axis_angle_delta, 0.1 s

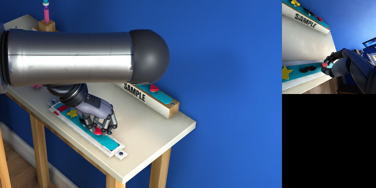R 374 -143 830, 0 0 -100, 67 -75 0, 14, tips 13 26 104, 20 51 105, 5 53 105, -8 36 47. Base. Camera -167 -721 1612, 58 49 -65, 68 -73 6

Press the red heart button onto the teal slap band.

position: 0.0 0.0 -0.3; rotation: 0.01 -0.50 -0.87 0.1; gripper: 0.0; thumb: 0.2 1.2 -0.4; index: -0.1 -0.6 -0.2; middle: 0.0 -0.6 -0.2; ring: 0.0 0.0 0.0
base: 0.0 0.0 0.0
